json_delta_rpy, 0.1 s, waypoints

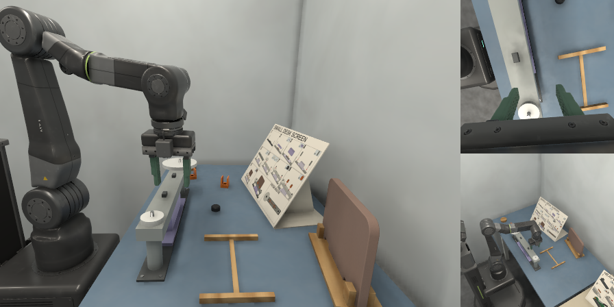R 403 -101 192, 1 12 -99, 99 -11 0, 61. Base. Camera 507 -652 405, 6 97 -25, 100 -6 3

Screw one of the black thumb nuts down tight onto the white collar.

{"arm": {"position": {"x": 42.5, "y": 82.1, "z": -1.8}, "rotation": {"roll": -2.3, "pitch": 0.5, "yaw": 10.7}, "grip": 0.52}, "base": {"forward": -0.3, "left": 0.2, "turn_left": 0.0}}
